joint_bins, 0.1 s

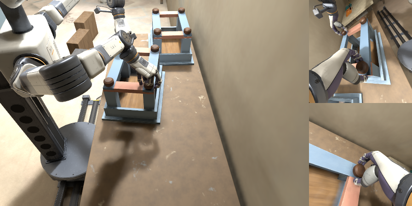R joints 132 46 -125 121 76 -79 101, 515 -225 216, 0 0 -100, 88 -48 0, 52, tips 14 13 125, 24 80 125, 6 80 126, -10 41 62, -22 40 56. L joints 112 53 -102 115 122 -57 -31, 443 109 216, 0 0 -100, -7 100 0, 52, tips 15 -13 124, 24 -80 125, 6 -80 125, -10 -41 62, -21 -39 56. Torso joints 549. Camera 380 -898 821, 16 67 -73, 97 -24 -1

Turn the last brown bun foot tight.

128 139 129 129 129 144 93 141 128 128 128 128 128 128 128 128 128 128 127 129 128 128 128 143 128 114 139 105 138 175 139 128 128 128 128 128 128 128 128 128 128 128 129 128 128 128 128
